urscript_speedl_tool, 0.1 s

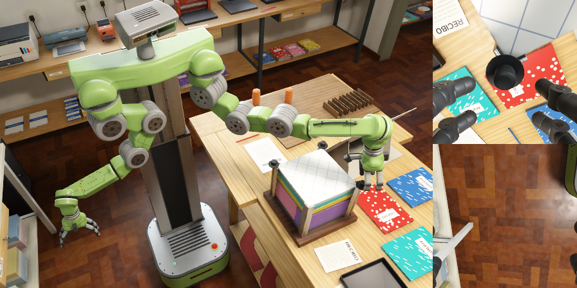R -666 1263 737, -11 99 -8, 91 14 40, 126, tips 18 -74 147, 18 74 147, -18 74 147, -18 -74 147. L 496 950 747, 17 98 -3, 12 1 99, 55, tips 18 35 146, 18 -36 146, -18 -36 146, -18 36 147. Base. Camera 2070, -4 70 71, 100 6 0

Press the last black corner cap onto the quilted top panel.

speedl(in_tool([0.000, 0.000, 0.000, 0.00, 0.00, 0.00]), a=5) # right
rq_move(0) # right
set_thumb([0.000, 0.000, 0.000]) # right
set_index([0.000, 0.000, 0.000]) # right
set_middle([0.000, 0.000, 0.000]) # right
set_ring([0.000, 0.000, 0.000]) # right
speedl(in_tool([-0.006, 0.029, -0.084, 0.07, 0.06, -0.01]), a=5) # left
rq_move(143) # left
set_thumb([0.000, 0.000, 0.000]) # left
set_index([0.000, 0.000, 0.000]) # left
set_middle([0.000, 0.000, 0.000]) # left
set_ring([0.000, 0.000, 0.000]) # left
set_base([0.000, 0.000, 0.00])
